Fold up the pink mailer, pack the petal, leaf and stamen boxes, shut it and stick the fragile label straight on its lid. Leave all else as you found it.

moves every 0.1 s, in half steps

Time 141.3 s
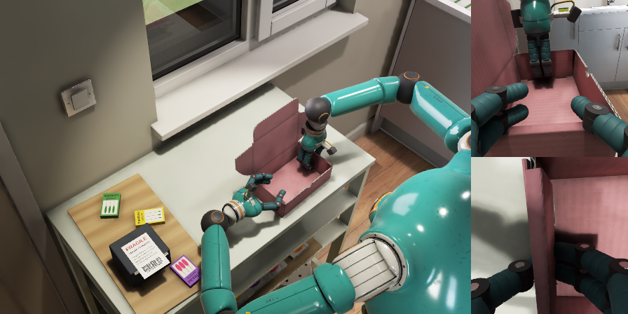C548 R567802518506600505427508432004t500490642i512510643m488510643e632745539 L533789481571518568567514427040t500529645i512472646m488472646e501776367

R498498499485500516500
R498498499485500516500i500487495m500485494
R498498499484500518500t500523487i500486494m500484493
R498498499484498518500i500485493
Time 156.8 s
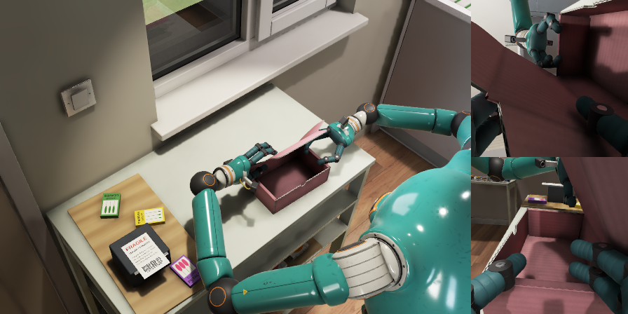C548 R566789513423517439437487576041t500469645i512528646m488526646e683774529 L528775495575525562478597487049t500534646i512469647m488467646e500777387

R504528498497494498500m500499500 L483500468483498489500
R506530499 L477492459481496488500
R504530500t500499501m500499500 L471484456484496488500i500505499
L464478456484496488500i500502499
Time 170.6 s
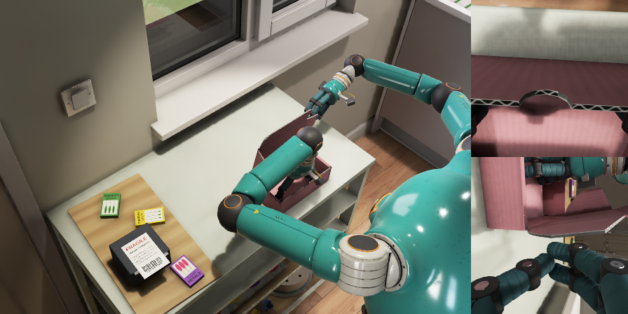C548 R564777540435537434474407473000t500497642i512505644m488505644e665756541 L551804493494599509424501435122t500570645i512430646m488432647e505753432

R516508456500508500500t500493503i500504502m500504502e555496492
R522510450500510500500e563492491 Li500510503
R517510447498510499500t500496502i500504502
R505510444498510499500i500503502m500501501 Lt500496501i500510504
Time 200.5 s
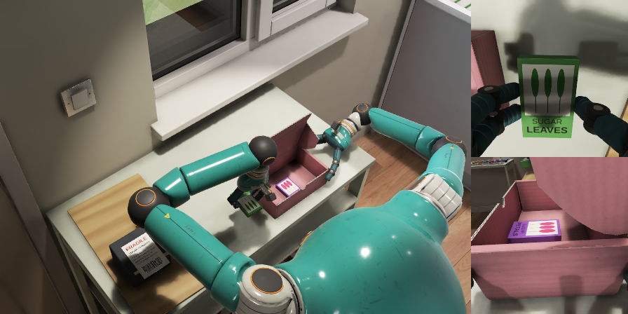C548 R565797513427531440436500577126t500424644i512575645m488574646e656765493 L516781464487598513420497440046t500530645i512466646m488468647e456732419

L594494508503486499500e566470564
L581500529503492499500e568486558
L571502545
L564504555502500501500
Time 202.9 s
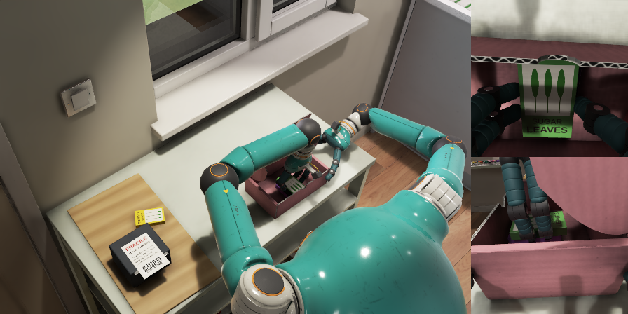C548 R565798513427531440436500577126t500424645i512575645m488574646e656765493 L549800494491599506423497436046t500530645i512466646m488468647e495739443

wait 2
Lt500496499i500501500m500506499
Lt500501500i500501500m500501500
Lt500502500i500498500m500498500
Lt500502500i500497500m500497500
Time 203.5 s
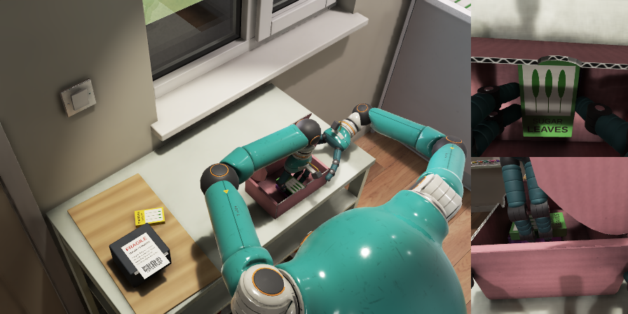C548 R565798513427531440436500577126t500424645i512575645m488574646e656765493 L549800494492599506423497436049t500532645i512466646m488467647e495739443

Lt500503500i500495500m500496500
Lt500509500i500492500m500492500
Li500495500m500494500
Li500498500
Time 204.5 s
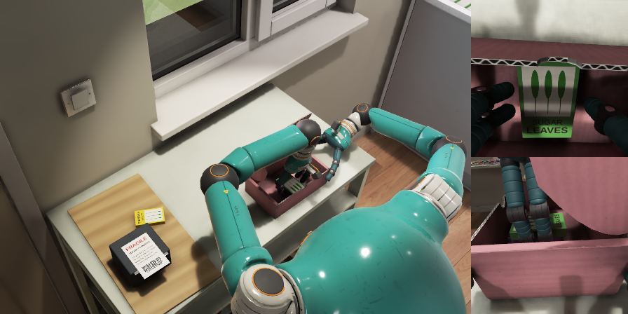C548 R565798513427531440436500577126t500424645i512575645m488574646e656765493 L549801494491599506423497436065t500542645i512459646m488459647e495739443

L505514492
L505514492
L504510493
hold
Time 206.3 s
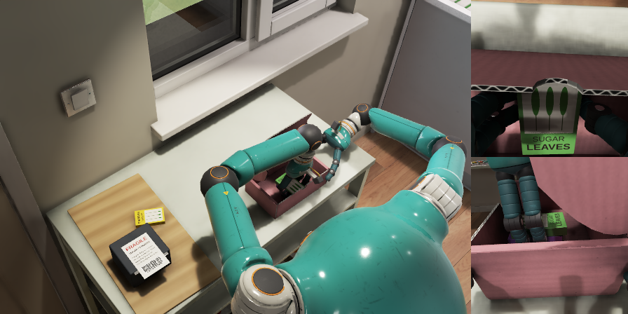C548 R565798513427531440436500577126t500424645i512575645m488574646e656765493 L549803492491599506423497436046t500532645i512469646m488469647e495741443

L492500509
L494500510
L495500508
hold
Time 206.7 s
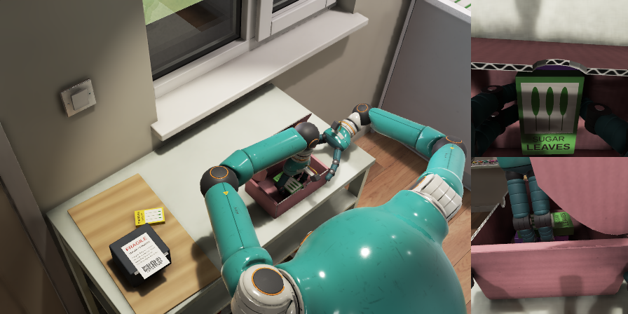C548 R565798513427531440437500577126t500424645i512575645m488574645e656765493 L548803494492599506423497436046t500532645i512469646m488469647e495741443

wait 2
Lt500496499i500503499m500503499
Lt500501500i500501500m500501500
Lt500502500i500498500m500498500
Lt500502500i500497500m500497500
Lt500503500i500496500m500496500
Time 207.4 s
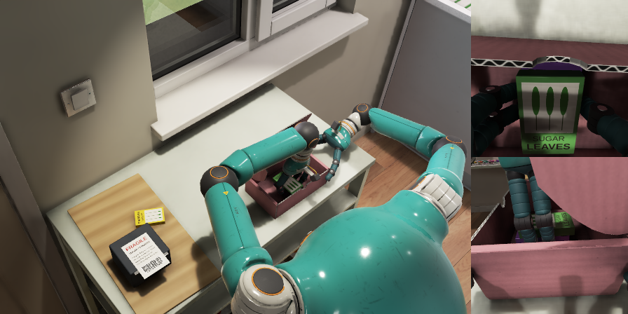C548 R565798513427531440436500577126t500424645i512575645m488574646e656765493 L548803494491599506423497436051t500534645i512466646m488466647e495741443

Lt500508500i500492500m500492500
Lt500515500i500485500m500485500
Lt500522500i500478500m500478500
Lt500521500i500476500m500479500
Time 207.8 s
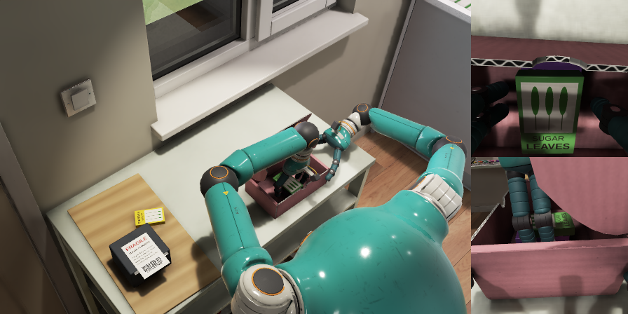C548 R565798513427531440436500577126t500424645i512575645m488574646e656765493 L548803494492599506423497436086t500552646i512450647m488449647e495741443

L500500500i500478499
Li500484498
Li500498500
Li500504500
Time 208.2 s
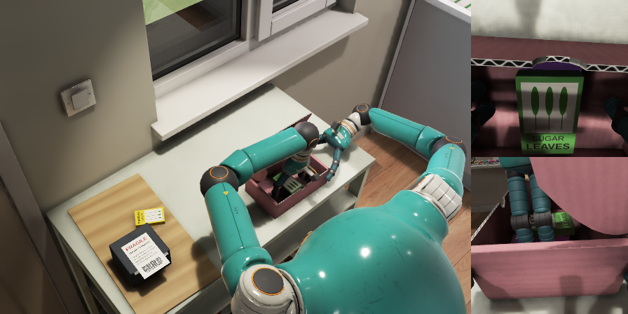C548 R565798513427531440436500577126t500424645i512575645m488574646e656765493 L548803494492599506423497436108t500562646i512434646m488439647e495741443

Li500506501
hold
Li500502500
hold
Rt500523506m500479505
L500492500502500501500
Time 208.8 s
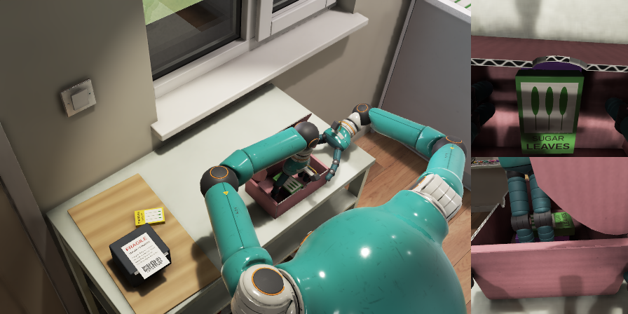C548 R565798513427531440436500577126t500424645i512575645m488574645e656765493 L548803494491599506423497436106t500563646i512439646m488439647e495741443

L503478499507500504500
L505452492509500508500
L511424479507500507500
L498418458e477448495
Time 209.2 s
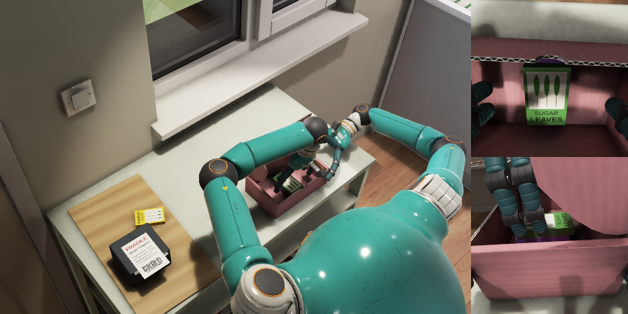C548 R565798513427531440436500577126t500424644i512575645m488574645e656765493 L549790491487598512423498436106t500562646i512439646m488439647e494735443

L471434438498500499500
L445458427495500497500
L430478424493500496500
L421490428
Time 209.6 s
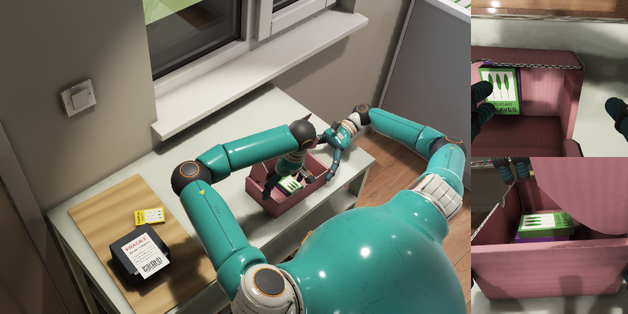C548 R565798513427531440436500577126t500424644i512575645m488574645e656765493 L537782475489599510423498436106t500563646i512439646m488439647e479729437

L418496431495500497500
L415498433493500496500
L411498438
L413500454496504500500e428494430
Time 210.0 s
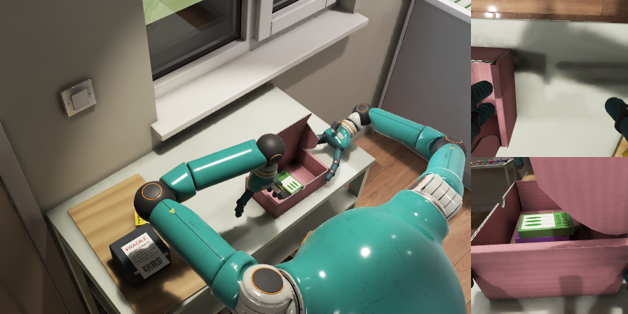C548 R565798513427531440436500577126t500424644i512575645m488574645e656765493 L518781461492599508422498437106t500563646i512439646m488439647e459731423

L417502478496510500500
L419504496496514500500
L421506504497516498500
L421506509498516499500
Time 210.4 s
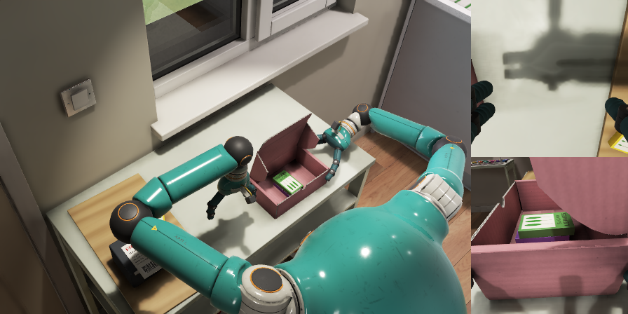C548 R565798513427531440436500577126t500424644i512575645m488574645e656765493 L500782460494600506416498446106t500562646i512439646m488439647e448730409

L421504509498516499500
L421504509498516499500
L421506509498516499500
L421506509500516500500
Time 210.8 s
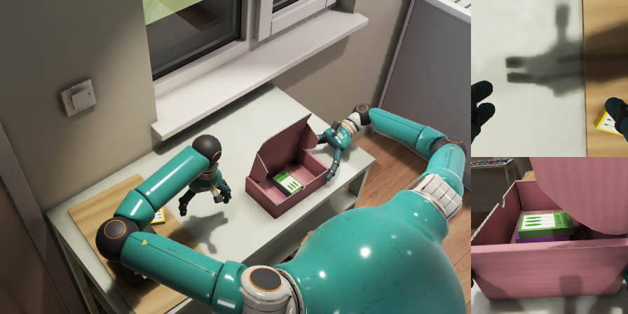C548 R565798513427531440437500577126t500424644i512575645m488574645e656765493 L482783462495600505410498456106t500562646i512439646m488439647e442731398

L422504510500516500500
L422504510498516499500
L421506509498516499500
L419506508500516500500
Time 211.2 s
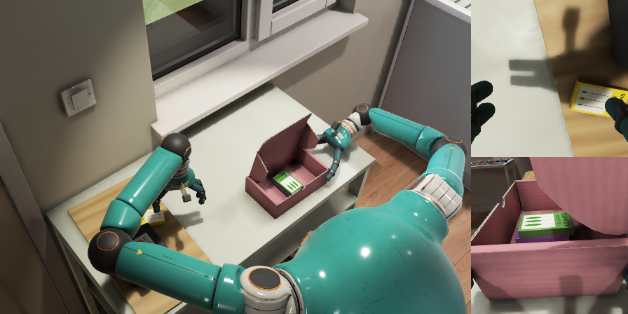C548 R565798513427531440436500577126t500424644i512575645m488574645e656765493 L464784463497600505405499468106t500562646i512439646m488439647e440731391

L421504509500516500500e495492482
L421504509500516500500
L421504509500516500500
L439504506500512500500
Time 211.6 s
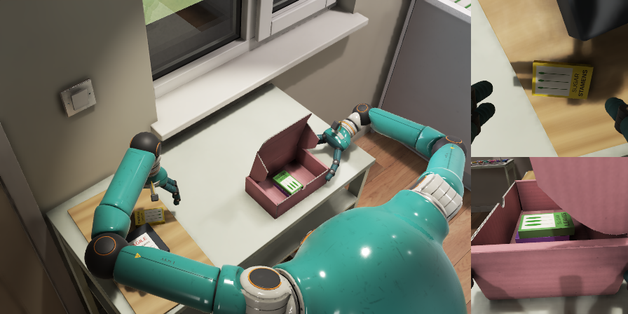C548 R565798513427531440436500577126t500424644i512575645m488574645e656765493 L447785465498600505402499479106t500563646i512439646m488439647e439730388

L472502503
L494500501499502502500
L502500501
hold
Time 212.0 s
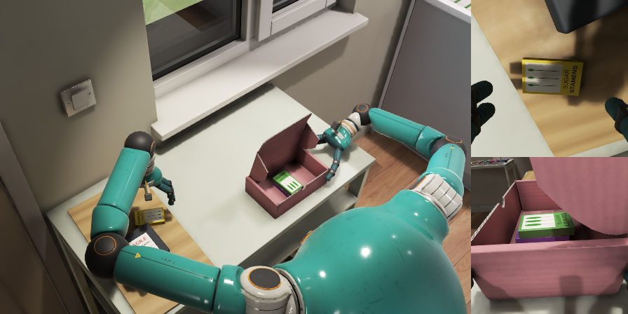C548 R565798513427531440436500577126t500424644i512575645m488574645e656765493 L445785465498600505402498481106t500562646i512439646m488439647e439730388

L500518500
L498548496500498500500
L498564496
L498558496
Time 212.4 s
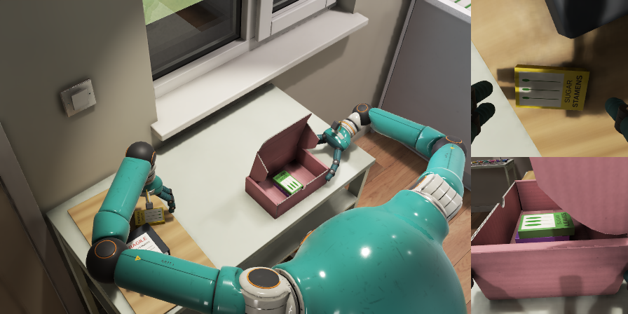C548 R565798513427531440436500577126t500424644i512575645m488574645e656765493 L445795465498600504402498480106t500562646i512439646m488439647e439734387

L498546499
L500538500
L500526500
L500512500
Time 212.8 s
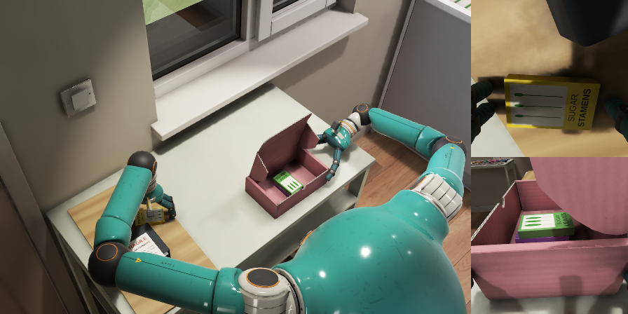C548 R565798513427531440436500577126t500424644i512575645m488574645e656765493 L445802465498600505402499480106t500562646i512439646m488439647e439738387

Rm500478506
L500502500500498500500
hold
hold
Lt500492500i500509501m500508500
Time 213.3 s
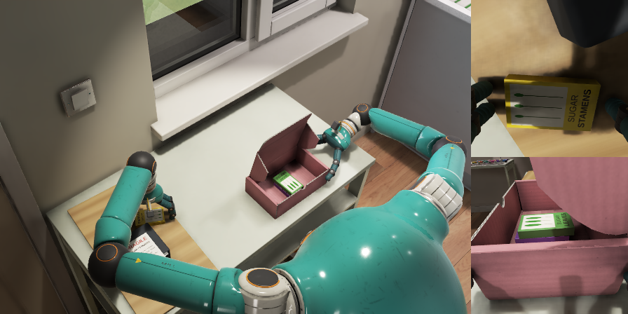C548 R565798513427531440436500577126t500424644i512575645m488574646e656765493 L445802465498600505402499480106t500562646i512439646m488439647e439738387

Lt500488500i500513501m500511500
Lm500511500
Lt500493500i500513500m500511500
Lt500496500i500513500m500505500
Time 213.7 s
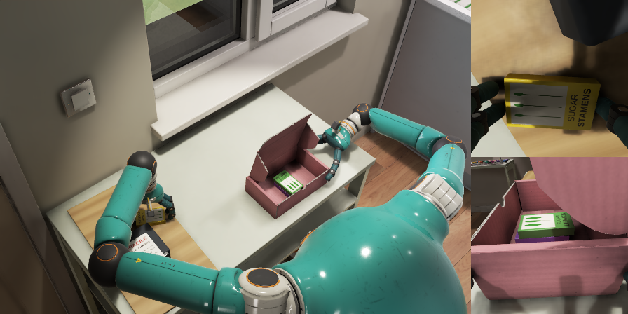C548 R565798513427531440436500577126t500424644i512575645m488574646e656765493 L445802465498600505402499480086t500551646i512446646m488451647e439738387

Lt500496500m500505500
L498502499t500507500i500506501m500499500
Li500506501
Lt500499500i500503501m500502500
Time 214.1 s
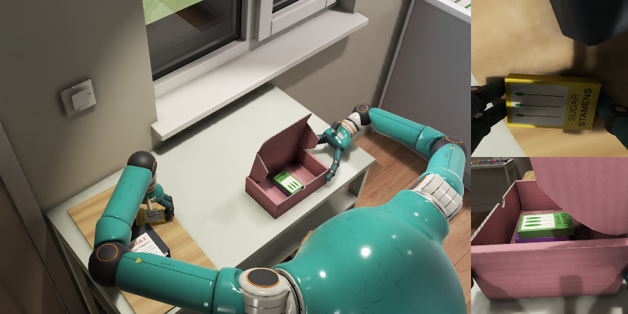C548 R565798513427531440436500577126t500424644i512575645m488574646e656765493 L445802465498600505402499479086t500555646i512451646m488452647e439738387

Lt500491500i500506500m500506500
Lt500487500i500509500m500508500
Lt500490500i500510500m500508500
Li500510500m500509500
hold
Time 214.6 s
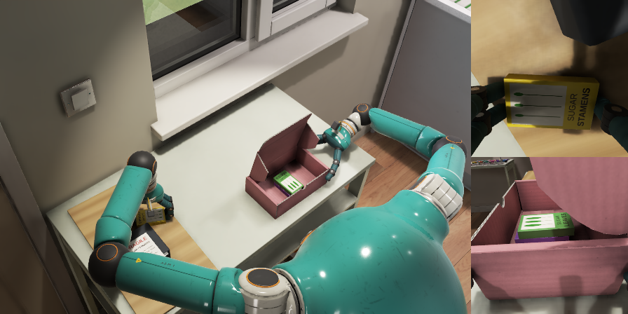C548 R565798513427531440436500577126t500424644i512575645m488574646e656765493 L445802465498600505402499479078t500549646i512453646m488454647e439738387

Lt500492500m500510500
L498502499i500510500
L500490500t500491500
L497468501
L516450501502498501500e497472501
L545448500502492501500e499470502
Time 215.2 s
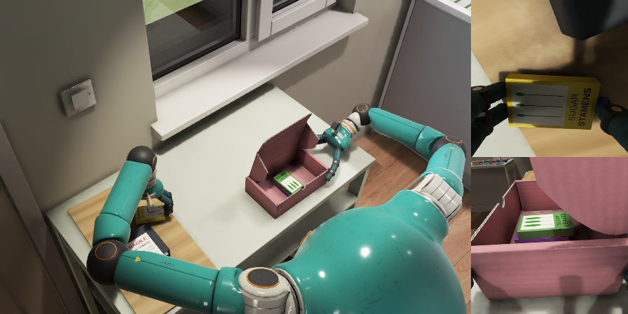C548 R565798513427531440436500577126t500424644i512575645m488574646e656765493 L446796465498600505402499479077t500550646i512455647m488455647e439735387

L572460499501488503500
L592470502503484502500
L603484499503482502500
L603484499503482502500
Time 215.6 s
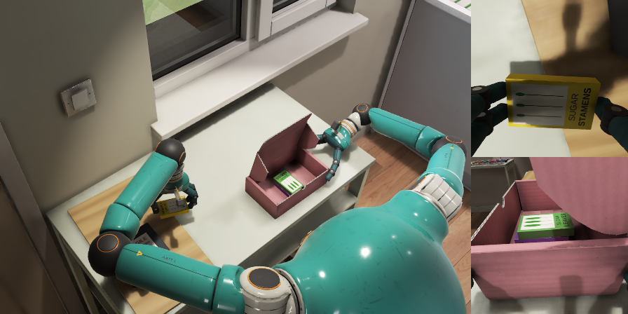C548 R565798513427531440436500577126t500424644i512575645m488574646e656765493 L465789465495600507405498467077t500550646i512455647m488455647e440733391

L603484499503482502500
L603484499504480500500
L603484499504480500500
L604484500503482502500e534492565
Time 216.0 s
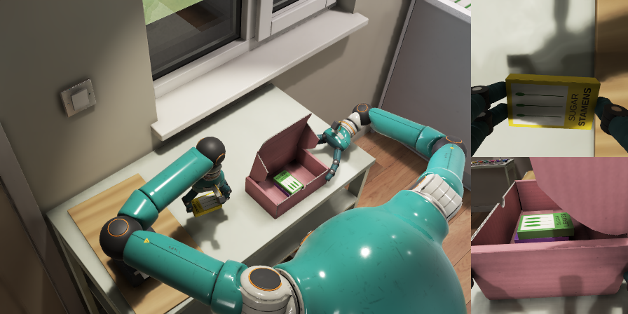C548 R565798513427531440436500577126t500424644i512575645m488574646e656765493 L488786465493599509411498454077t500550646i512455647m488455647e444733402

L604484500503482502500
L603484499504480500500
L602484501504480500500
L602484504505482503500
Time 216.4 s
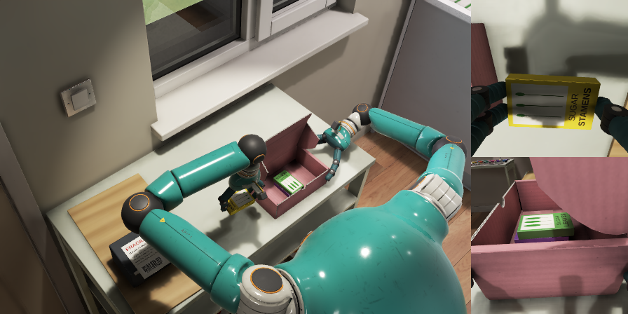C548 R565798513427531440436500577126t500424644i512575645m488574646e656765493 L511782465490599511419498442077t500550646i512455647m488455647e455732418

L597488515503486502500
L585496533503490499500
L574502548503496499500
L567504555
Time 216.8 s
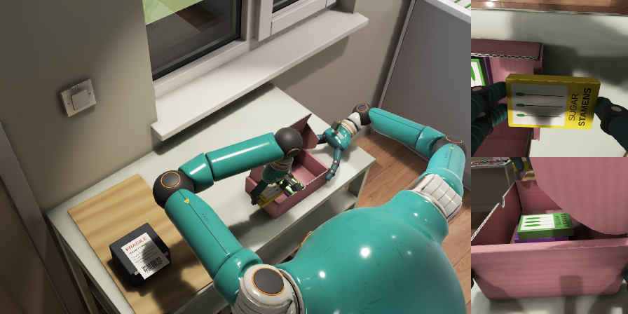C548 R565798513427531440436500577126t500424644i512575645m488574646e656765493 L531781472487598513423498436077t500550646i512455647m488455647e471731432

L565506558502500501500
L564508560503500502500e573492538
L562506559
L561506561504500500500
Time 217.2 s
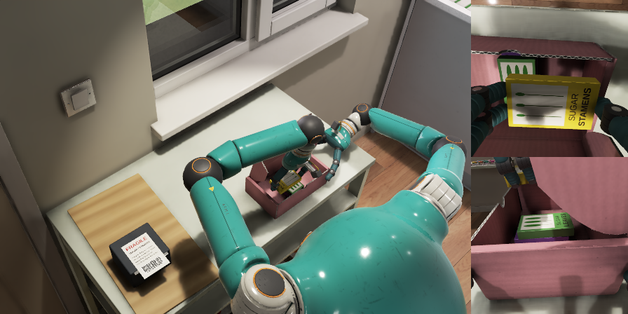C548 R565798513427531440436500577126t500424644i512575645m488574646e657765493 L545782485486598513424498436077t500550646i512455647m488455647e487730441

L548504547
L522502521
hold
L498500499
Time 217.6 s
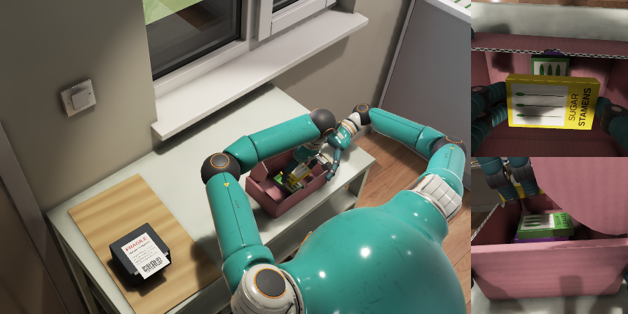C548 R565798513427531440436500577126t500424644i512575645m488574646e657765493 L551783492486598515424499435077t500550646i512455647m488455647e495730444

hold
L497510505498500499500
L490532512495500497500
L489548514493500493500
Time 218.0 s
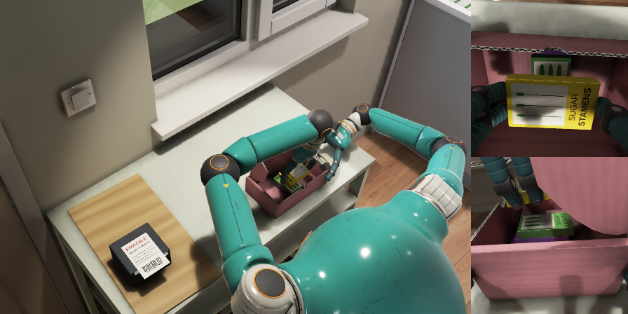C548 R565798513427531440436500577126t500424644i512575645m488574646e657765493 L550786493487598513424498435077t500550646i512455647m488455647e495732444

L492552509491500492500
L495544504493500493500
L499532502496500495500
L500520500497500498500
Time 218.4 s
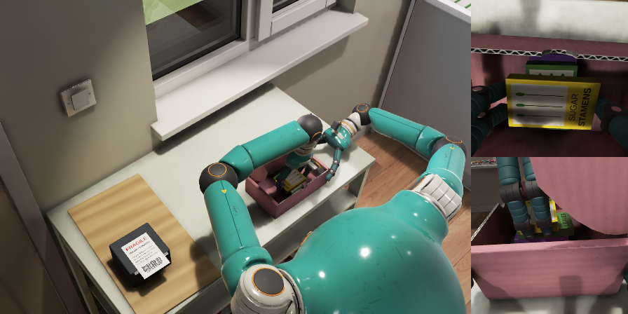C548 R565798513427531440436500577126t500424644i512575645m488574646e657765493 L549796494492599508424499436077t500550646i512455647m488455647e494739443

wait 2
Lt500493500i500505500m500506499
Lt500498500i500502500m500502500
Lt500501500i500499500m500499500
Lt500502500i500498500m500498500
Lt500503500i500497500m500497500
Lt500504500i500496500m500496500
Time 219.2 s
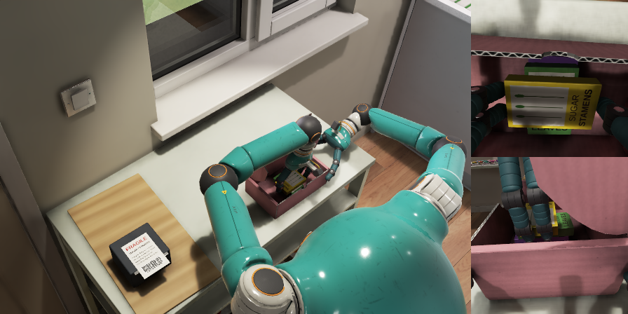C548 R565798513427531440436500577126t500424644i512575645m488574646e657765493 L549797494492599507424499435083t500553646i512452646m488452647e494739443

Lt500507500i500491500m500491500
Lt500504500
hold
hold
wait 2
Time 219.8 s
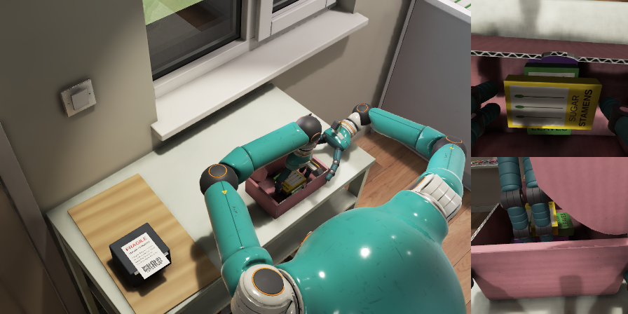C548 R565798513427531440436500577126t500424644i512575645m488574646e657765493 L549797494492599507424499436096t500557646i512444646m488444647e494739443

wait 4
L500498500
L501488498502500501500
L504476498505500503500
L507460493507502507500
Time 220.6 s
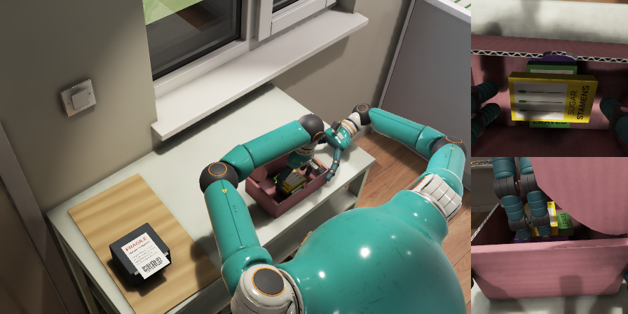C548 R565798513427531440436500577126t500424644i512575645m488574646e657765493 L549793494490599509423499436096t500557646i512444646m488444647e494738443

L508452488507502507500e503462502
L505468492
hold
hold
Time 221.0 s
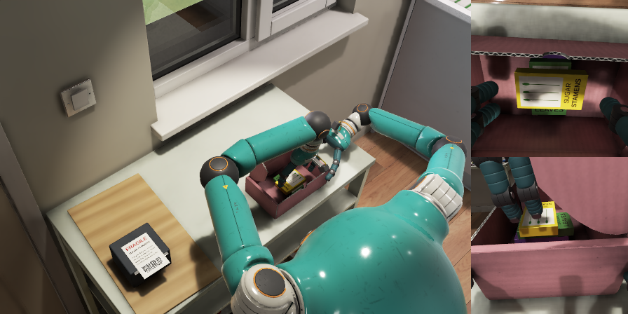C548 R565798513427531440436500577126t500424644i512575645m488574646e656765493 L550788492488599512423499436096t500557646i512444646m488444647e495733443

hold
L504482493504486493500t500495500i500505500m500503500
L507464485510474485500t500487500i500513500m500511500
L508458484512470481500m500511500
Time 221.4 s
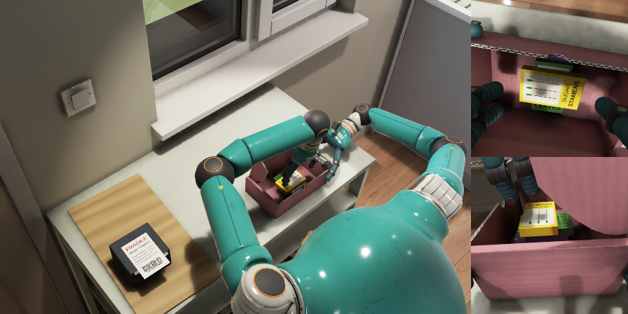C548 R565798513427531440436500577126t500424644i512575645m488574646e656765493 L552783490494599516432507427081t500550646i512452646m488450647e492732443

L508460484509470482500i500513500m500511500
L510460485509470482500t500496500i500512500m500511500
L509458487509470482500t500497500i500512500m500512500
L506458490509470482500t500495500i500512500m500512500
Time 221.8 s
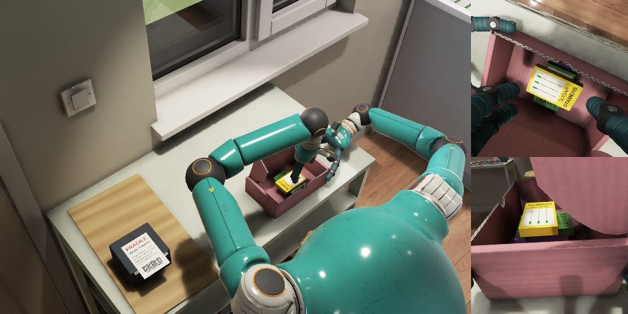C548 R565798513427531440436500577126t500424644i512575645m488574646e656765493 L554773487503597523453522415062t500544646i512466646m488463647e487731441

L503458492507470481500t500492500i500512500m500512500
L503458495507470481500t500489500i500505500m500511500
L503458499506470480500t500488500i500505500m500506500
L502456501506470480500t500488500m500504500
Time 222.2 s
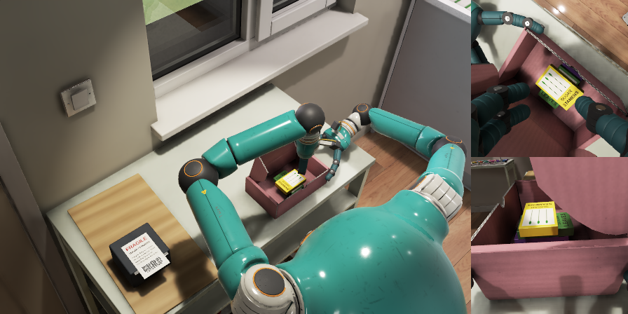C548 R565798513427531440436500577126t500424644i512575645m488574646e656765493 L555764487512595530478532408040t500531646i512474646m488474647e483730439

L501456503505470482500t500492498i500508499m500507498
L501456503505470482500t500497500i500501500m500502500
L501456503505470482500t500492498i500505499m500506499e489484495
L502456504507470481500t500499501i500498501m500498501
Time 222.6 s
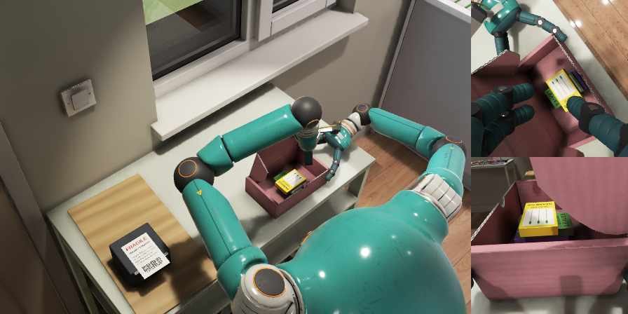C548 R565798513427531440436500577126t500424644i512575645m488574646e656765493 L555754487517591537504537407027t500523645i512479646m488479646e480727438

L502458504507470481500
L501458503505470482500
L500460504505470482500
L496462509506470480500t500501500i500499500m500499500
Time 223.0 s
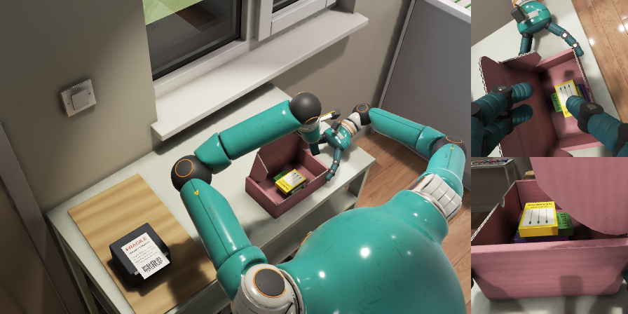C548 R565798513427531440436500577126t500424644i512575645m488574646e657765493 L555744489521586546531539413031t500525646i512477647m488477647e479725437

L490468515506470480500
L483476527508476477500
L476484537511482472500
L469490544512482470500
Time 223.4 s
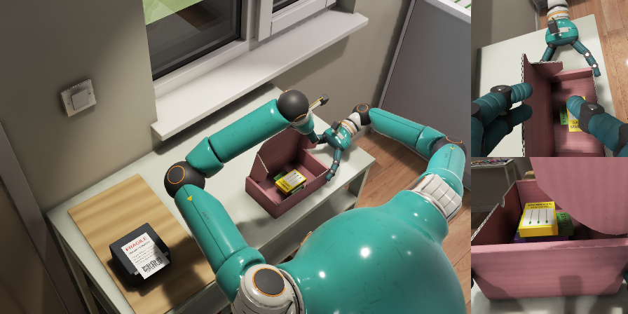C548 R565798513427531440436500577126t500424644i512575645m488574646e657765493 L551739495528578556553536423032t500525646i512476647m488476647e475728435

L468494546511484472500
L479498529506490483500
L494500510
hold
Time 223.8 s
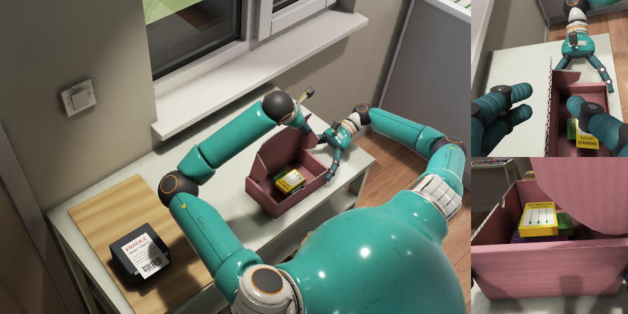C548 R565798513427531440436500577126t500424644i512575645m488574646e657765493 L547738501533573560561532428032t500525646i512476647m488476647e471733433

Rt500522506m500477505
hold
hold
L498518503t500494500i500506500m500506500
L495536508502502501500
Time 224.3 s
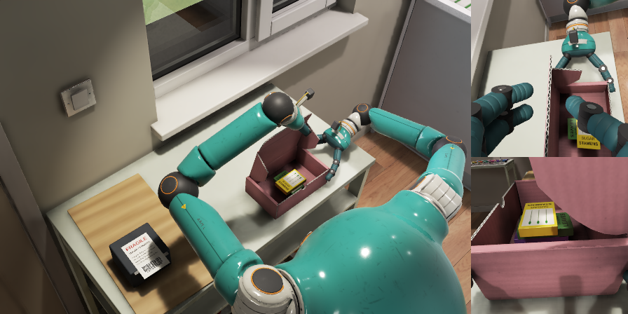C548 R565798513427531440436500577126t500424644i512574645m488573646e657765493 L547741501533573561561533428027t500523646i512478647m488478647e471734433

L492544512t500494500i500506500
L492540512t500494500i500506500m500506500
L496526507t500494500i500506500m500506500
Ri500486504 L499508502502500501500t500494500i500506500m500506500
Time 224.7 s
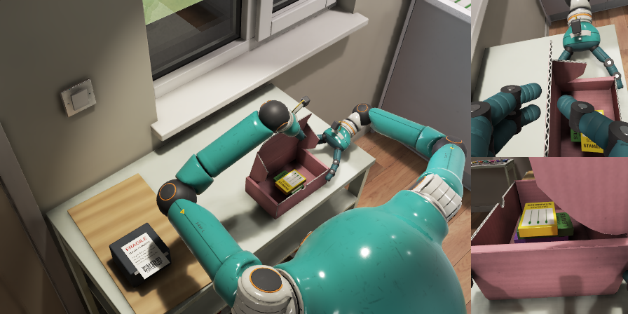C548 R565798513427531440436500577126t500424644i512574645m488573646e657765493 L546748503533572561560534428013t500515646i512485647m488485647e470740431

Lt500494500i500506500m500506500
Lt500494500i500506500m500506500
Lt500494500i500506500m500506500
Lt500494500i500506500m500506500
